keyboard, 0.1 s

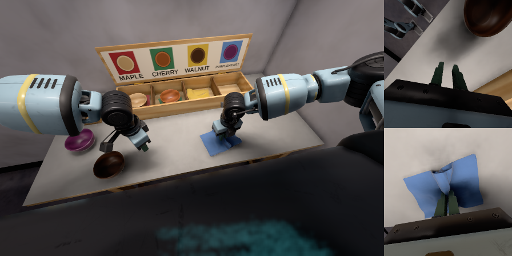R 144 524 307, 1 100 0, 94 0 33, 6. L -192 451 226, 0 100 -1, -71 0 70, 22. Base. Head -12 55. Camera 550, 0 82 57, 100 0 0

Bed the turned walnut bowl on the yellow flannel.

R> r5 x1 L> a19 r1 s8 z2
